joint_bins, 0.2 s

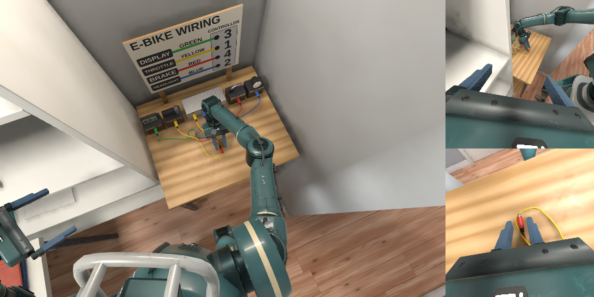R joints 64 27 -82 44 90 -103 23, 465 -272 864, -57 5 -82, 10 100 0, 30. L joints 32 50 17 133 -71 97 -14, 336 212 1252, 34 -75 -56, -94 -33 -13, 110. Torso joints 482. Base. Camera 159 -171 1836, 29 -10 -95, -37 -93 -1

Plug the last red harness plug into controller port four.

121 141 130 151 129 133 137 69 128 128 128 128 128 128 128 255 128 128 128 128
